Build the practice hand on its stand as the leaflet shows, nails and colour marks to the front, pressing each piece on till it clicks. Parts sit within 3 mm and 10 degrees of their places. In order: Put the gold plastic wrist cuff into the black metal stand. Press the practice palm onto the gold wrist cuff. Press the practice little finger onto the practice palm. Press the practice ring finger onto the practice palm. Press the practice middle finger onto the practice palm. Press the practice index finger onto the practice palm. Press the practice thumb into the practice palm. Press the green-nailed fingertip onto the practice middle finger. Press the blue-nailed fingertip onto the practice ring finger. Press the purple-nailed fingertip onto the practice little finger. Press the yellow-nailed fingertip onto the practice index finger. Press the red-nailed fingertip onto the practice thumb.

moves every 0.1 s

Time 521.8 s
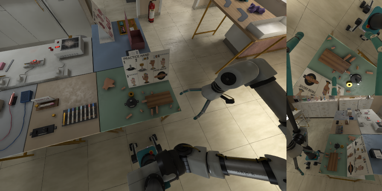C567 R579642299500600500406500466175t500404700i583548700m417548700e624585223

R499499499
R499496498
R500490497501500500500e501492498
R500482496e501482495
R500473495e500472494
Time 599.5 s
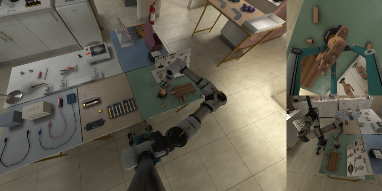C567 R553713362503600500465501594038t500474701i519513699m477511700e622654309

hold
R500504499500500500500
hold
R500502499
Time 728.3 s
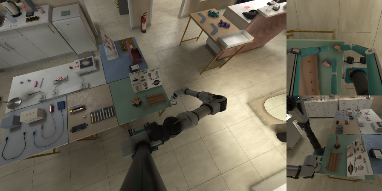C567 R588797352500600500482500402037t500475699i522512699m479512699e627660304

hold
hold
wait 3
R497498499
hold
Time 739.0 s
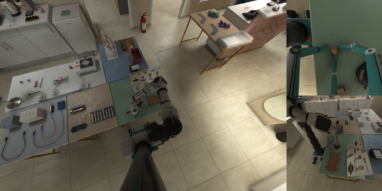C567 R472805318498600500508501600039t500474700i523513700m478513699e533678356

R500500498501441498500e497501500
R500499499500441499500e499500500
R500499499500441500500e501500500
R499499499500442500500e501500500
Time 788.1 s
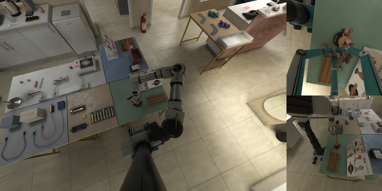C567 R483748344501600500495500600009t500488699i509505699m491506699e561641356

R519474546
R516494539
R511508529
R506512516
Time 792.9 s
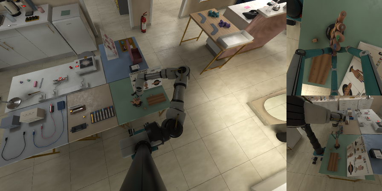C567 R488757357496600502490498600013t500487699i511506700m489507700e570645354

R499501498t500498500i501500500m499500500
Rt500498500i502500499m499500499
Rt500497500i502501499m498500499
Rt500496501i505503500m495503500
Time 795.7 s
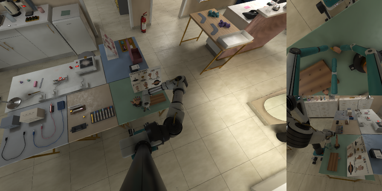C567 R506797335500600500425500567037t500475699i522513700m478513699e575671351

hold
R500499498500500500500
R500500498
R500505499
R500511500
R500518500
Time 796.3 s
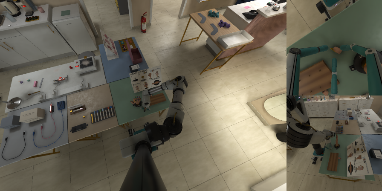C567 R506799335500600500425500567037t500475699i522513700m478513699e574672351

R500521499
R499518499
R499512499
R500507499
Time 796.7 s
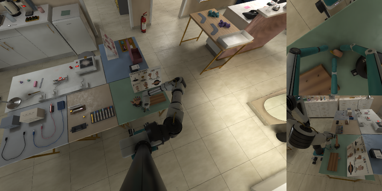C567 R506805335500600500425500567037t500475699i522513700m478513699e573675351

hold
hold
R499499499
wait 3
Ri493496500m507496500
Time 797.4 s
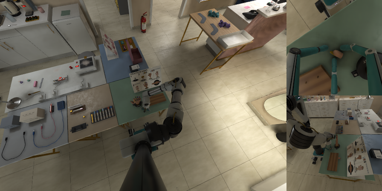C567 R506806335500600500425500567037t500475699i521513700m479512699e572676351

hold
Ri493496500m507496500
Ri495497500m505497500
hold
Ri495497499m505497499
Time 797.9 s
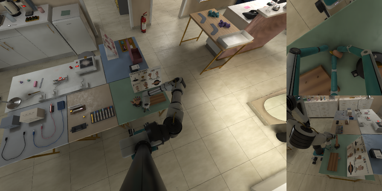C567 R506806335500600500425500567025t500475699i514508700m486508700e572676351

Ri493496499m507497499
Ri491496498m509496498
Ri489497497m511497497
Ri488499496m512498496
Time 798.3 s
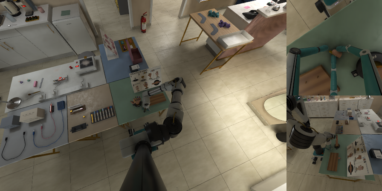C567 R506806335500600500425500567023t500475699i513505700m487505700e572676351

Ri487501496m513500496
hold
hold
R499495499
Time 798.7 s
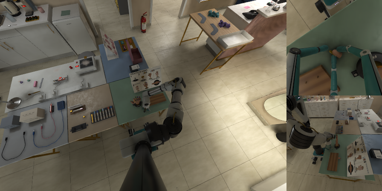C567 R506806335500600500425500567023t500475699i513507700m487506700e572676351

R498490498499503501500
R493483496497511505500
R488478493494522509500
R481478489489535513500
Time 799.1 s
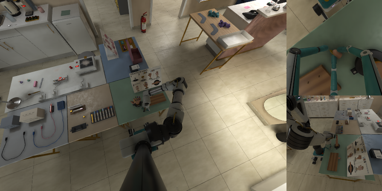C567 R505802334496600498432499573023t500475699i512508700m487506700e576675350

R475481486485545516500
R470486484481551517500
R468490483477553516500e530516479
R467494483474552515500e526519479
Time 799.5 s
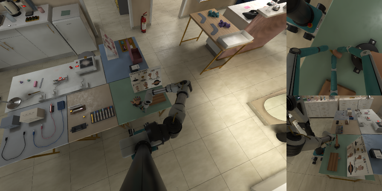C567 R495796329475596487478508597023t500475699i512508700m487506700e586678344

R466497483471551514500e522522479
R466500482467549513500e520528477
R466502482464548511500
R466505482461546510500
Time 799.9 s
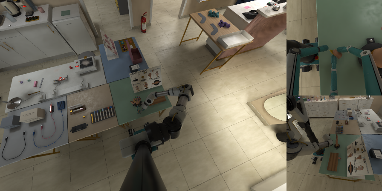C567 R482795323451584475527542587023t500475699i512509700m487506700e591686338

R467508483460543508500
R470513484461538507500
R475517486465531506500
R482518490475522505500
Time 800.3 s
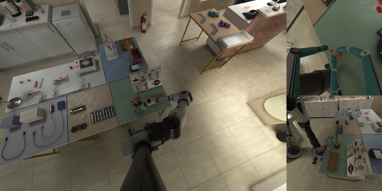C567 R471798318433567467553574543023t500475699i512509700m487506700e593700329

R489515493485513503500
R495509496
hold
hold
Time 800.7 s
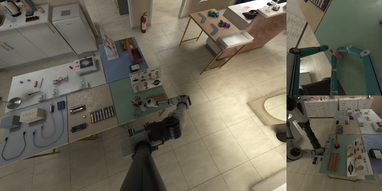C567 R468801316428560466555580526023t500475699i512509700m487506700e593707324

hold
hold
R499499497507498503500
R499500496513496506500
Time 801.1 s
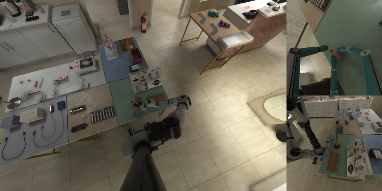C567 R468801316427560468553580529023t500475699i512509700m487506700e593707324

R500502496515495506500
R500504497511496505500
R502505499
R504505501503499501500
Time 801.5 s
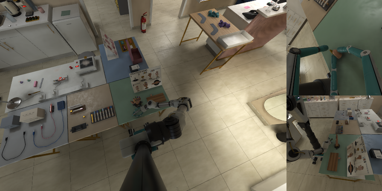C567 R468803316425560472547578540023t500475699i512508700m488505700e595709320

R505503502
R507503502
R507503502
R506502502
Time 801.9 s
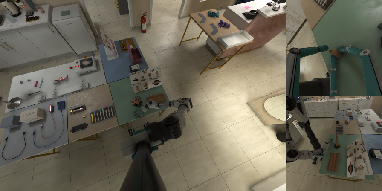C567 R470804317425560472547578541022t500475699i513507700m489503699e596710319

hold
R501500500i498498499m500506501
Ri497498498m500509501
Ri495497498m501512501
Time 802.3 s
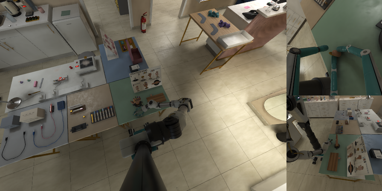C567 R471804318425560472547578541024t500475699i513506699m486508700e596709319

Ri493498498m503509500
Ri492500499m505505500
R500500500500500500500i497501500m503502500
Ri501501500m500499500
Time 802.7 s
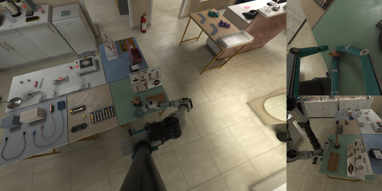C567 R471804318425560472547578541024t500475699i512505700m486510701e596709319

R499499499t500499500i502501500m499500500
R499499499t500498500i502501500m498501500
R498498498501500496500t500497500i502502500m498502500
R496497497504500489500t500497500i502502500m497503500
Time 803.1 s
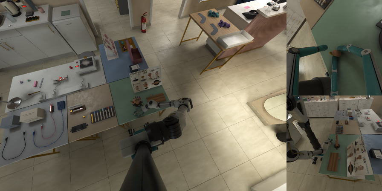C567 R471804318426562472549577541029t500472699i515507700m485509700e596709319

R494496497506500483500t500497500i503502499m495504500
R494495497507500481500t500499500m495504500e466455559
R495496497507500480500t500502500m495504500e457453559
R498497497506500480500t500504500e453457551
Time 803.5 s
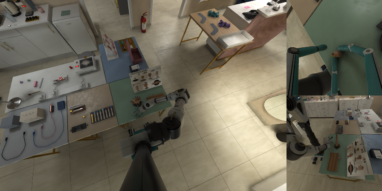C567 R470804316440577478562563546034t500472699i518508699m481512699e587697336

R498497498506500480500m497503501e456467539
R498498499506501479500e464483524
R496499499505508474500e465501514
R494499499505518468500e454510512
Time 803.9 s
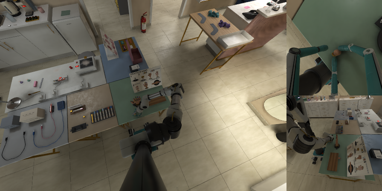C567 R471805316459590484577544547033t500474699i518508699m480512700e574690346

R493498500502532467500
R494498501499544469500m498503501
R495498500498553474500m500501501
R497499498499557478500i504503501m498500500
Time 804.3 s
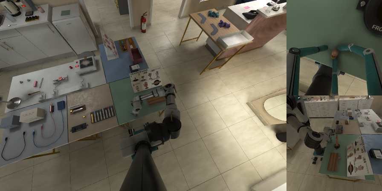C567 R472805317486599495599514504035t500474699i518508699m479514701e560696348

R498499497500558483500i505504501m498499499
R498499497501559487500e481520492
R499499498501560491500i501502500
R499499498500561495500
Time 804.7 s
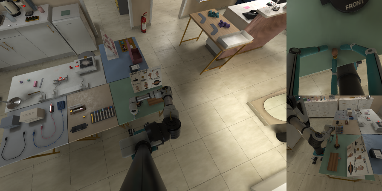C567 R472805317499600500582501443039t500474699i522512700m477514700e553702345

R500500498500561497500
R500499499500561499500
R500499499501561499500
R499499499501561500500e510518485
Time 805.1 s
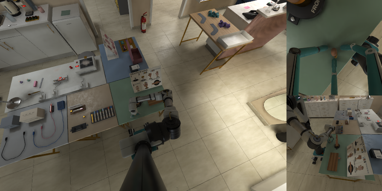C567 R472805317500600500528500404039t500474699i522513700m477514700e555709340

R499500498501560500500
R499500499500559500500
R500500499500550500500
R500500499500539500500
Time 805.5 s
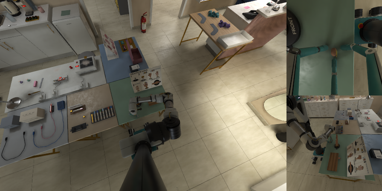C567 R472805317500600500466499406039t500474699i522513700m477514700e558715335

R500499499501525500500
hold
hold
hold
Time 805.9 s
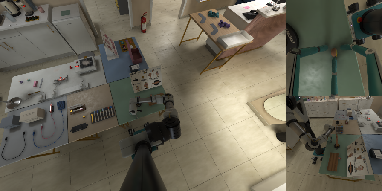C567 R472805317500600500452500412039t500474699i522513700m477514700e559717333

hold
R499500498500502500500t500501500i498499500m502499500
R498500498500503500500t500505500i495498500m504497500
Ri495498500m504497500
R499499499t500504500i496497500m504497500
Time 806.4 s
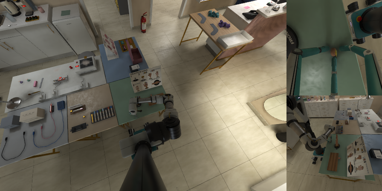C567 R472805317500600500449500414029t500479699i518511700m481511700e559718333

Rt500504500i496497500m505498500
Rt500504500i496497500m505498500
Rt500504500i495498500m505498500
Rt500504500i495498500m504497500
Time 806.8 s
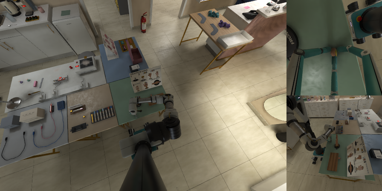C567 R472805317499600500449500414017t500484699i512507700m487508700e559718333

Rt500504500i496497500m504497500
Rt500505500i496497500m504497500
Rt500503499i495497498m505497498
Rt500509496i487493494m513493494
Rt500515493i480488490m520488490
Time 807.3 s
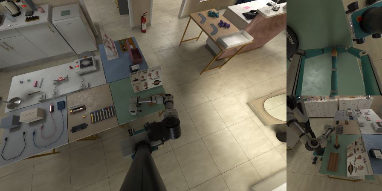C567 R472805317499600500449500414012t500486699i510506699m489507699e559718333

Rt500516494i480488491m520488491
hold
hold
R500495500
R500489500
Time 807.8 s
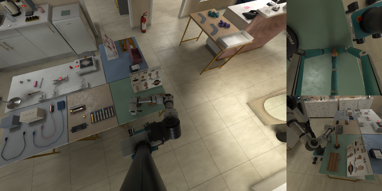C567 R472805317500600500449500414011t500487698i509506699m490506699e559718333

R499476501
R499463502
R499447506e502479517
R500435510500499499500
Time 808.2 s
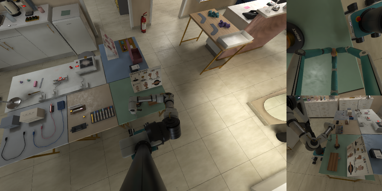C567 R472795318499600500449500414011t500487698i509506699m490506699e559715336

R500427516500498499500
R500425519
R500426524499498500500
R500428529499498500500
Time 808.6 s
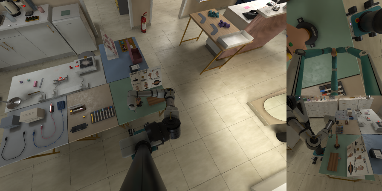C567 R472772324499600500451500413011t500487698i509506699m490506699e559705343

R500431535499498500500
R500435541500498500500
R499443547500498499500e503461518
R499452551500498500500e505455518
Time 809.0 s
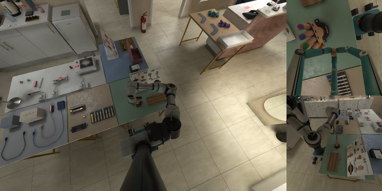C567 R472751337499600500453499412011t500487698i509506699m490506699e560694349

R500468546e506463513
R500481537500499500500e506474508
R500492521
hold
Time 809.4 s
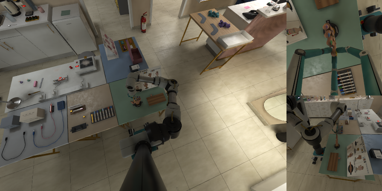C567 R472743350499600499454499411011t500487698i509506699m490506699e560684352

R499499502
hold
hold
R499506499501499500500
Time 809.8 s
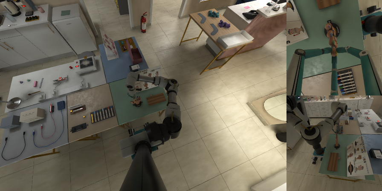C567 R472743351499600499454499411011t500487698i509506699m490506699e560684352

R498513499
R498519499500498501500
R498520500500498501500t500514496i480489491m519487491
R499518499
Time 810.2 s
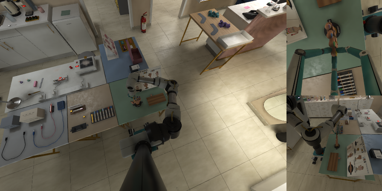C567 R472749351499600499456499410011t500487699i509506699m490506699e561686351

R499514499
R500510499
R500507499
hold
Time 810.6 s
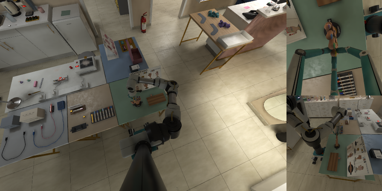C567 R472752351498600500457499410011t500487699i509506699m489506699e561687351

hold
hold
R499506499
R500508499
